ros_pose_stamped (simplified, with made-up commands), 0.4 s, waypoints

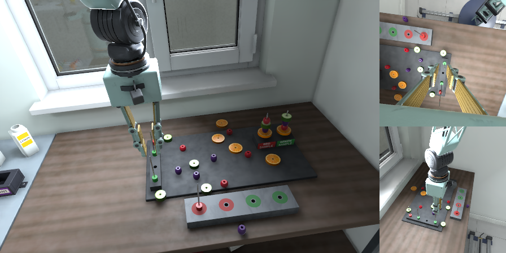R 629 -53 190, 0 -2 -100, -53 85 -2, 28. Base. Camera 218 -412 659, 69 38 -61, 43 -90 -7
pose: {position: {x: 0.6287, y: -0.0526, z: 0.1904}, orientation: {x: 0.277, y: -0.961, z: 0.009, w: 0.004}}
gripper: {position: 0.0283}
base: {forward: 0.0000, left: 0.0000, turn_left: 0.000}

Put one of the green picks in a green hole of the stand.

pose: {position: {x: 0.6314, y: -0.0411, z: 0.1062}, orientation: {x: 0.277, y: -0.961, z: 0.000, w: -0.001}}
base: {forward: 0.0001, left: 0.0000, turn_left: 0.000}
